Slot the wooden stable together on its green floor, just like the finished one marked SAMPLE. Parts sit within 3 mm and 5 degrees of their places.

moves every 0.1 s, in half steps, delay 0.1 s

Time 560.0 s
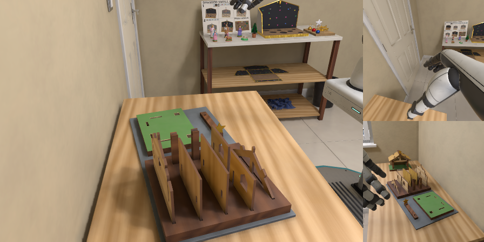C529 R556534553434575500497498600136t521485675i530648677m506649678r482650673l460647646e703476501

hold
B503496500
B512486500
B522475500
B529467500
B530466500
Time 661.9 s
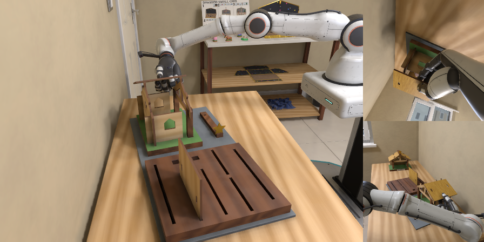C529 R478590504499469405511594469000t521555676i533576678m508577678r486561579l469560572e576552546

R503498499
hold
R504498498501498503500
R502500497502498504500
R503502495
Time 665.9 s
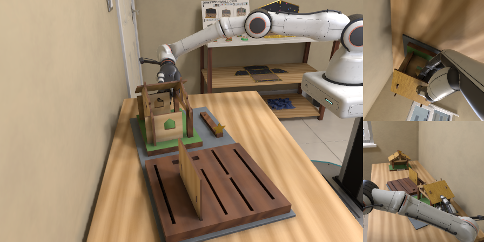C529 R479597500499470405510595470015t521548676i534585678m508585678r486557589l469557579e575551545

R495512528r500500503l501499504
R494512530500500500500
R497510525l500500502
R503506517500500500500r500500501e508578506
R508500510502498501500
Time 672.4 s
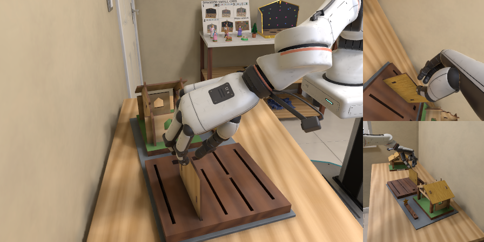C529 R504584376473590536407485467015t521548676i534585678m508585678r486557594l470555585e612528453

hold
hold
R503496507
hold
R501496506
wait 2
R503504502
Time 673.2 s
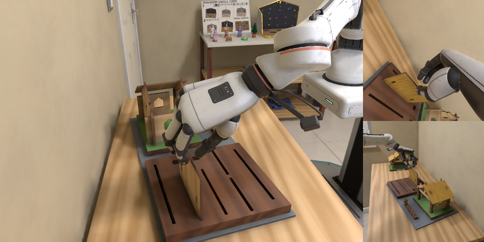C529 R504584377473590535407485467015t521548676i534585678m508585678r486557594l470555585e612527454

R503512502
R503522502
R502528501
R502528501
R503526502t500501501i500496500m501497500
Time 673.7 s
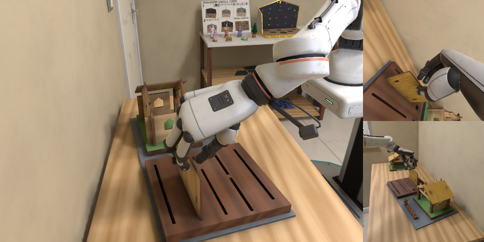C529 R504589377473590535407485467015t521548676i534585678m508585678r486557594l470555585e612528453

R502518504t500504501i500494500m501495500
R501508503t500504500i500494500m500495500
Rt500506500i500493500m500495500
R503498502t500506500i500494500m500495500
Ri500495499m500495500
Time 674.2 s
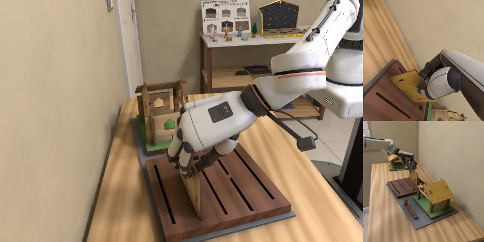C529 R504594377473590536407485467003t522553677i534577679m509578678r486557594l470555585e611529453

Rt500504498m500498499r500500499l500500499
Rt501511495i498494497m499497497r500500496l500501497
Rt502518493i497491496m499494496l501501496
R501490503r500500496l501501496
R501482503m500493497r500500496l501501496
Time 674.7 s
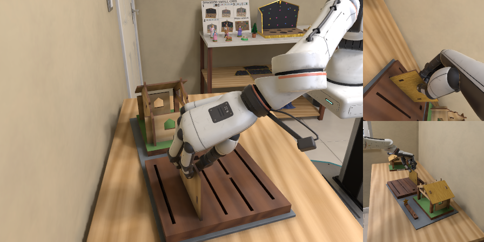C529 R504594377473590536407485467000t521554676i534576678m509576677r486557591l470556582e611529453

R503470502r500500496
R503462502r500501496l501501497
R502464501t502517494r500501496l500501497
R501476503
R502488504r499501496l500501497
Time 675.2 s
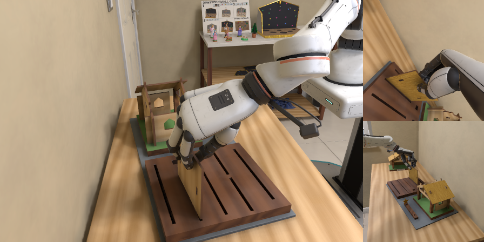C529 R504587377473590535407485467000t521555676i533575678m509576677r486558585l470558576e612527453

hold
Rr500501497l500501497
hold
Rr500502498
R501490506
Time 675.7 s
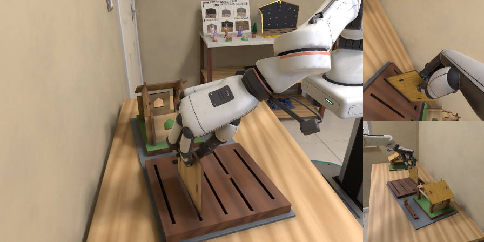C529 R504586377473590535407485467000t521555676i533575678m509576677r486559580l469559572e612527453

R502484511504498498500
R504482519508494496500
R505486528515492493500
R504486539521488490500
R505490545524486490500
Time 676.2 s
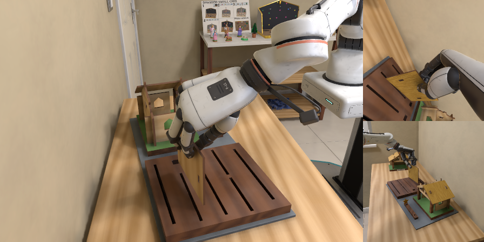C529 R505583383475586544409494459000t521555676i533575678m509576677r486560579l469559572e611524455

R506490548527484489500
R509492547528484488500
R508492545529484486500
R508494542531484487500
R508496542531484487500
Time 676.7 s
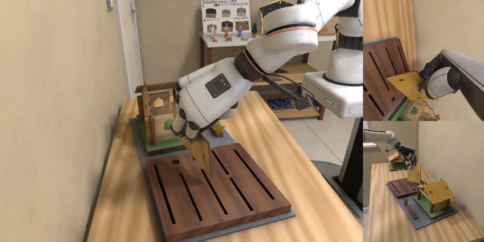C529 R506581394476577560416514448000t521555676i533575678m509576677r486560579l469559572e611520458

R508496542530486489500
R508494542530486489500
R507494539531486487500
R507496536531486487500
R507498536532486488500
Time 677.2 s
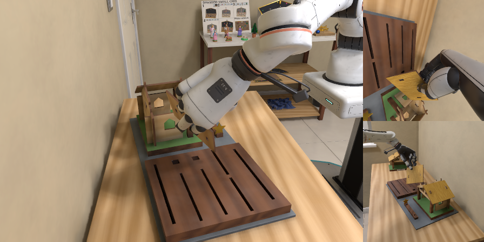C529 R507579406473560576427539444000t521555676i533575678m509576677r486560579l469559572e610520458

R506498533531486490500
R506496533530486489500
R506498533531488487500
R504498532531488487500
R504500529532488488500
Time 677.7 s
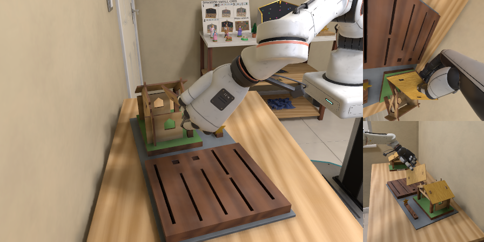C529 R508578416467537587442565450000t521555676i533575678m509576677r486560579l469559572e609524457

R504500529532488488500
R502502528531488487500
R501502530531490487500
R501504530532490488500
R500506529532490488500
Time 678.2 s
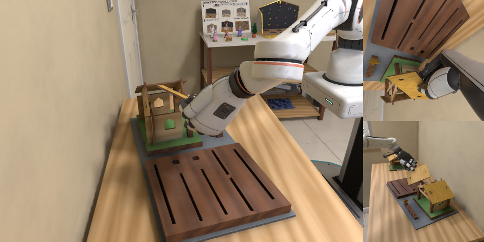C529 R507578422460517590455582465000t521555676i533575678m509576677r486560579l469559572e608528456

R498506528531488487500
R498506528531488487500
R497508529531490487500
R496510527531490487500
R493512527532490486500
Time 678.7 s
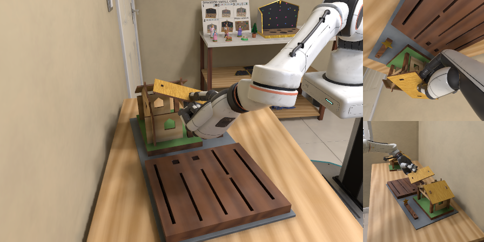C529 R506579429451497587469594486000t521555676i533575678m509576677r486560579l469559572e607532455

R493512527532490486500
R491514528531490487500
R488518528531490487500
R488520528529490486500
R489522526526492487500
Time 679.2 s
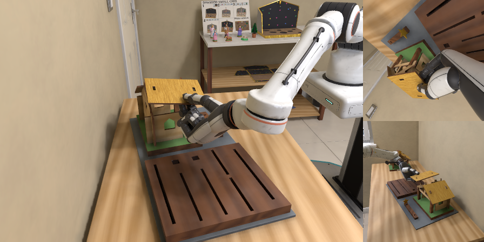C529 R502583436440479578483598513000t521555676i533575678m509576677r486560579l469559572e606536455

R491520523520494489500
R491520520515494493500
R493514517508496496500
R498510510504500498500
R501504506
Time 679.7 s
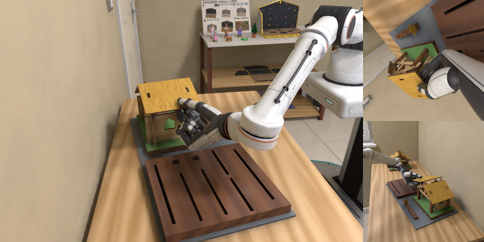C529 R499588440435473571490596527000t521555676i533575678m509576677r486560579l469559572e604538456

hold
hold
hold
R501498503497500501500
R501500503496500499500
R501502506496500499500
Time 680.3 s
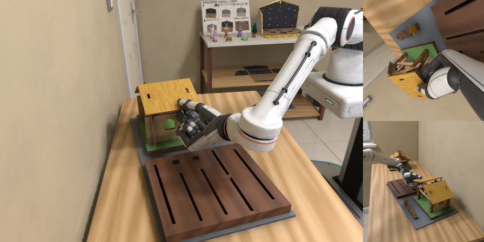C529 R499589440435473571490596527000t521555676i533575678m509576677r486560579l469559572e603539456

R501504506
R501504506i499493497r499501500
R501504506
R500504507
R500506507
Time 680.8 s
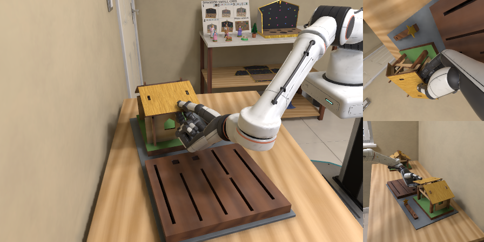C529 R498591441435475572490596525000t521555676i534575678m509576677r485561579l469559572e603538456

R500508507
R500508507
R500508507
R503508507498500499500
R502508508t503517494i498494498m498491495
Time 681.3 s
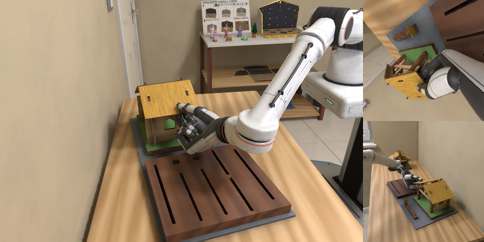C529 R498593442435475572490596525000t521555676i534575677m510577678r485561580l469559572e603539456

R500508507
R500508507
R500508507
R501506506
R501506506
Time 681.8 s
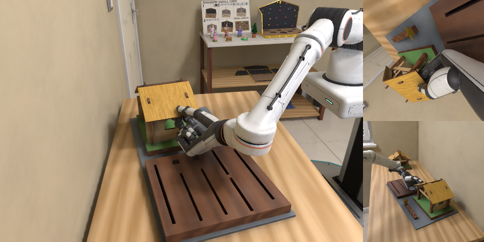C529 R497596444435475572491596525000t521555676i533575678m508578678r485561580l469559572e602539457

hold
R501500503
hold
R502498501
hold
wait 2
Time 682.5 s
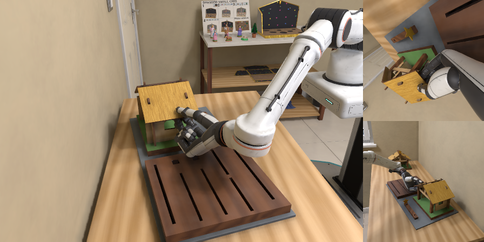C529 R497597444435476572491596525000t520555676i533575678m508578678r485561580l469559572e602540457

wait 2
Rt504514495m500492496
R502498501499502502500t501506498i500498499m500497498
Rt500499500i500501500m500501500
Rt500499500i500501500
Rt500499500i500502500m500501500
Rt500498500i500502500m500502500
Rt500496500i500505500m500505500r500500501l500500501
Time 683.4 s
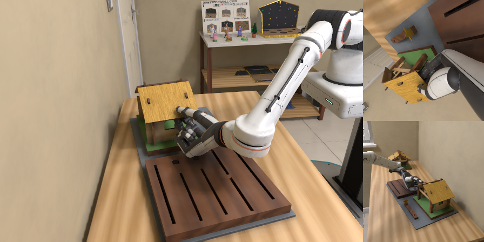C529 R497597444436475572491596525004t520553676i534577678m508580678r485561580l469559572e602541457

Rt501494500i500507500m500505500r500500504l500499502
Rt501497500i500506500r500499506l501497508
Rr500497510l501498505
R504498498498500496500l502497505
R505500489495498494500r500500503l501498504
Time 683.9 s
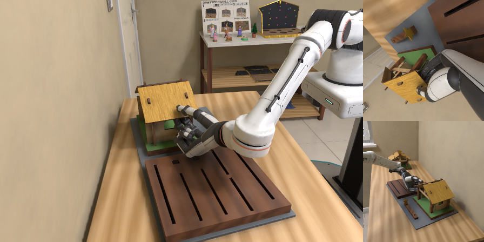C529 R497597444435475572491597524015t521548676i533584678m508585678r486559587l469556578e602541457

R506502477492498490500r500500503
R509506470490500486500l501500503
R508506471489498485500l501501502
R509504477489498488500t500496500i500504500m501504500r500499502
R507498486489502495500t500491500i500510500m501509500r500499501l500501501
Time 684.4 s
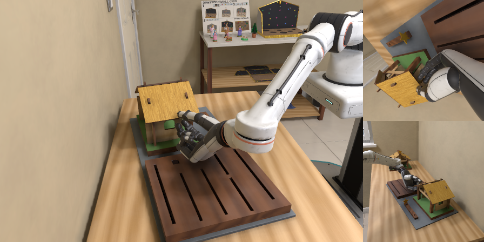C529 R499599438432488573501599517015t521548676i534585678m508585678r486558593l470555583e603542455

R506496492489508502500t500489500i500511500m500510500
R507490497484514506500m500507500l500500501
R510488500477518508500
R512484501474520509500
R510484502473522511500
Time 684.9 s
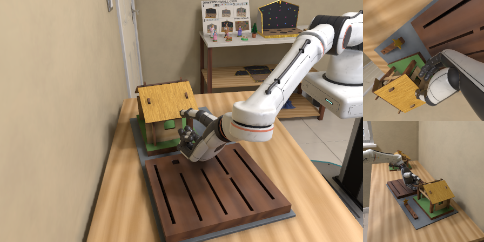C529 R501599435440498580501600502038t521537676i534596678m509596678r486557594l470555585e602544455

R511482505473524511500
R513482506472524509500
R513484506472522509500
R513482506472522509500
R513482509470522511500
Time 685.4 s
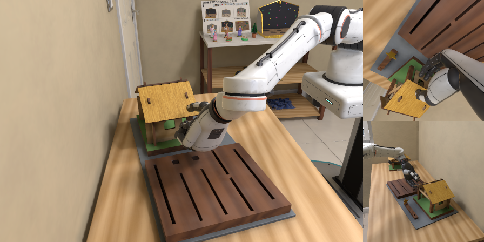C529 R505596436458515589489597478038t521537676i534596678m509596678r486557594l470555585e601537458

R512482511470522511500
R513482509472522509500
R515482510470520508500
R516484511470520508500
R515482513469522510500
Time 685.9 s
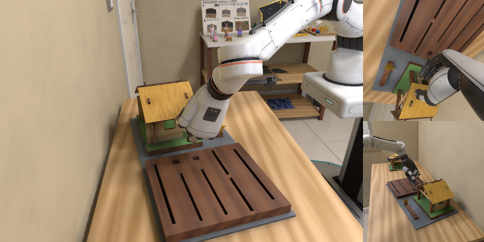C529 R509593438474536589473586457038t521537676i534596678m509596678r486557594l470555585e603521465

R515484513470522511500
R515484513472522509500
R517484514470520508500
R517484517469520510500
R519486518469522510500
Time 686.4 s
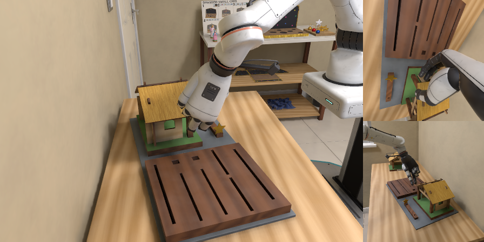C529 R514591440487558580454569443038t521537676i534596678m509596678r486557594l470555585e608504475

R519488518470522508500
R520488521470520508500
R521488522472520509500
R522490525472522509500
R525492524470520508500
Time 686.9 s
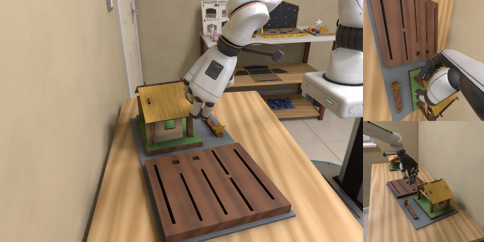C529 R520589444496579561435544438038t521537676i534596678m509596678r486557594l470555585e619487489

R526496530470520508500
R526500533470522508500
R528506537470522508500
R529512542471522507500
R528526554472522505500
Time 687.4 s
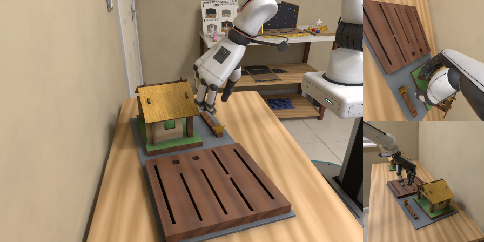C529 R526590450498592539421522443039t521537676i534596678m509596678r486557594l470555585e628478500

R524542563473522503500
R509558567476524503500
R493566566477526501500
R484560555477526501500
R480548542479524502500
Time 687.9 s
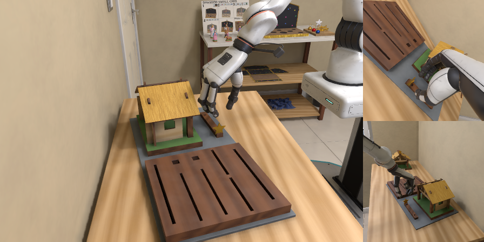C529 R530603465500599515410507458039t521537676i534596678m509596678r486557594l470555585e632475508

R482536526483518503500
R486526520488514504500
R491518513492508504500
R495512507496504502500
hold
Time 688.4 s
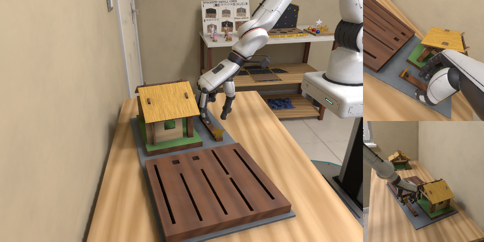C529 R526614471500600499404500472039t521537676i534596678m509596678r486557594l470555585e625477509

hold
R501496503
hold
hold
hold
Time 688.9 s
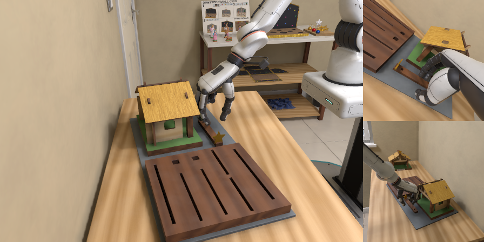C529 R525615471500600499404499473039t521537676i534596678m509596678r486557594l470555585e625478509

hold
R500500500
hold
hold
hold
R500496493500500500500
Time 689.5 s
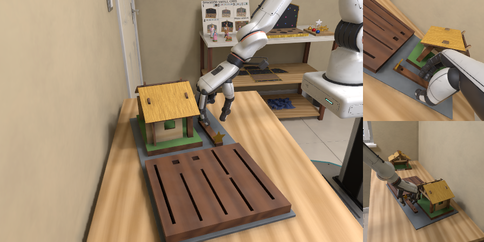C529 R525615471500600499404499473039t521537676i534596678m509596678r486557594l470555585e624478509

R501492481504500498500
R506486470512498496500
R508482464519498496500
R501490467520498499500
R496504471
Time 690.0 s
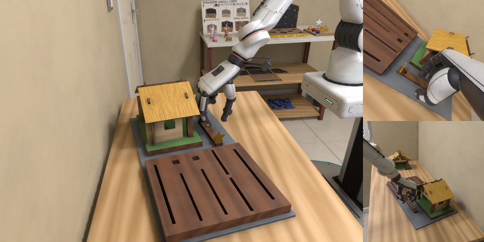C529 R526612465502600507404504473039t521537676i534596678m509596678r486557594l470555585e625478506

R491508474493498503500
R487504476478498504500
R489500485479500502500
R496500492487500501500
R499500497
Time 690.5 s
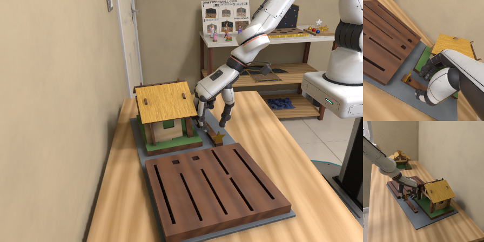C529 R523614458500600502404501472038t521537676i534596678m509596678r486557594l470555585e622480503

R500500500
R500500500499500502500
Rm500502500
hold
hold
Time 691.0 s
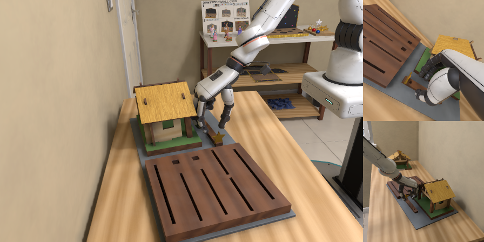C529 R523614457499600499404499471038t521536676i534596678m509595678r486557594l470555585e622480503

R503498502
R506498502t500497500i500503500m500507500
R509498504t500491500i500509500m500514500
R512500504t500486500i500514500m500520500
R512498504t500483500i500517500m499525499
R512498504t500482500i500517500m499527498
